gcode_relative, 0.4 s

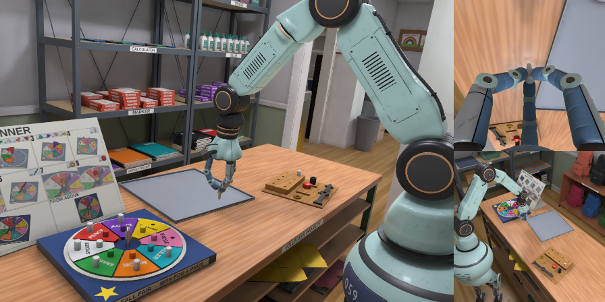R 312 -378 114, 0 -7 -100, 16 -99 7, 8, tips 0 -11 146, 11 6 146, -11 6 146. Base. Camera 570 582 502, -26 -93 -27, -97 24 10

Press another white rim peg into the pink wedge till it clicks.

G91 G1 X68.3 Y66.2 Z-8.6 A0.0 B0.1 C0.9 S0.0
